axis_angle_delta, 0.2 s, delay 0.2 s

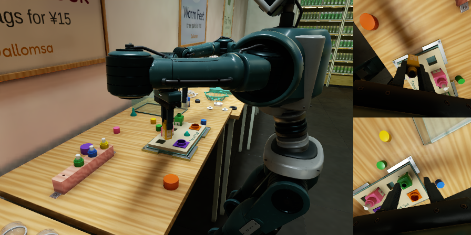R 424 -76 972, 2 -1 -100, -18 -98 0, 52. L 334 189 977, -1 2 -100, 84 -53 -2, 25. Base. Camera -37 808 1283, 44 -82 -36, -88 -48 1

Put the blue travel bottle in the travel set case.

right position: 3.7 -9.5 0.7; rotation: 0.02 0.01 -1.00 34.0
left position: 3.7 -8.5 3.9; rotation: -0.02 -0.01 1.00 15.1; gripper: 1.9
